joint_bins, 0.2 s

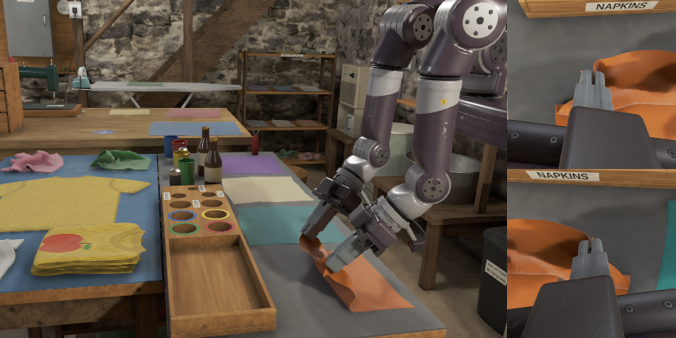R joints -14 37 72 65 0 -37 0, 493 -77 76, 65 17 -74, 26 -97 0, 2. L joints -16 48 50 83 0 -43 0, 493 68 77, 64 -18 -74, -27 -96 0, 2. Torso joints 841. Base. Camera 822 812 486, -21 -94 -28, -98 21 3

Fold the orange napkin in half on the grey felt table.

127 128 134 129 130 113 127 3 127 129 134 129 130 113 128 10 128 128 128 128
